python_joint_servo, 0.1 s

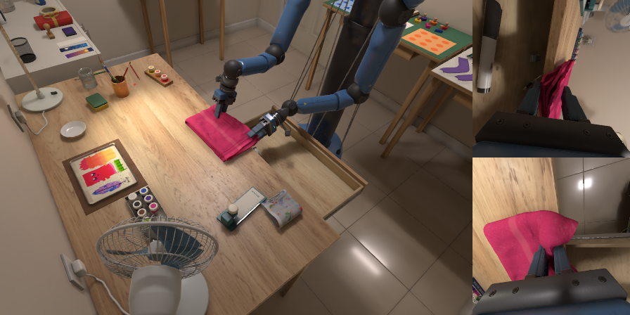R joints -13 23 85 -3 -92 -78, 620 -104 780, 29 1 -96, -96 -1 -29, 17. L joints -26 -6 93 -58 -30 -27, 575 82 761, 95 1 -31, 31 0 95, 42. Torso joints 586. Base. Camera 1182 718 1656, -41 -50 -76, -81 59 5
right.servo_j([-0.228, 0.398, 1.489, -0.060, -1.599, -1.365])
right.gripper.move(0.017)
left.servo_j([-0.448, -0.105, 1.620, -1.012, -0.519, -0.473])
left.gripper.move(0.042)
torso.move(0.586)
base.move(0.000, 0.000, 0.000)

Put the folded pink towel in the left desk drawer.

right.gripper.move(0.012)
left.servo_j([-0.447, -0.107, 1.621, -1.013, -0.518, -0.472])
left.gripper.move(0.038)
